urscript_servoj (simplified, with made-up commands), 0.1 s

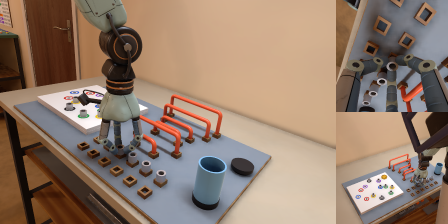R joints 17 18 124 5 30 -22, 362 -113 38, 1 0 -100, 100 1 1, 16, tips 0 -15 145, 14 7 145, -14 8 145. Torso joints 256. Base. Camera 51 -501 362, 72 57 -40, 65 -75 9
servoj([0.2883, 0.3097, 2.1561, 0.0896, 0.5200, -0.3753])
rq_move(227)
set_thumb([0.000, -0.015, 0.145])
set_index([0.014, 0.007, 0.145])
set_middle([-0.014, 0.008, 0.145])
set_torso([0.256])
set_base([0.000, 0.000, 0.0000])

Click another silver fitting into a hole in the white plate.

servoj([0.2864, 0.2816, 2.1520, 0.0834, 0.5512, -0.3668])
rq_move(254)
set_thumb([0.000, -0.012, 0.144])
set_index([0.006, 0.004, 0.142])
set_middle([-0.007, 0.004, 0.142])
set_base([0.000, 0.000, -0.0001])
